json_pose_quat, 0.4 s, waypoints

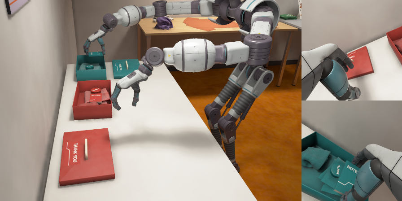R 919 -454 133, 1 -1 -100, 99 -14 1, 96, tips 22 1 154, 30 116 155, 6 118 155. L 928 437 173, 9 1 -100, -99 -12 -9, 62, tips 21 -17 153, 30 -99 155, 6 -99 155. Base. Camera 1205 1530 789, -30 -83 -47, -94 33 2
{"right": {"position": [0.919, -0.454, 0.133], "rotation": [0.007, 0.756, 0.654, 0.000], "gripper": 0.096, "thumb": [0.022, 0.001, 0.154], "index": [0.030, 0.116, 0.155], "middle": [0.006, 0.118, 0.155]}, "left": {"position": [0.928, 0.437, 0.173], "rotation": [0.034, -0.749, 0.661, -0.027], "gripper": 0.062, "thumb": [0.021, -0.017, 0.153], "index": [0.030, -0.099, 0.155], "middle": [0.006, -0.099, 0.155]}, "base": [0.000, 0.000, 0.000]}

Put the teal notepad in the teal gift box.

{"right": {"position": [0.949, -0.492, 0.118], "rotation": [0.008, 0.768, 0.640, -0.001], "gripper": 0.081, "thumb": [0.023, 0.013, 0.155], "index": [0.029, 0.106, 0.156], "middle": [0.006, 0.116, 0.155]}, "left": {"thumb": [0.022, -0.017, 0.153]}}
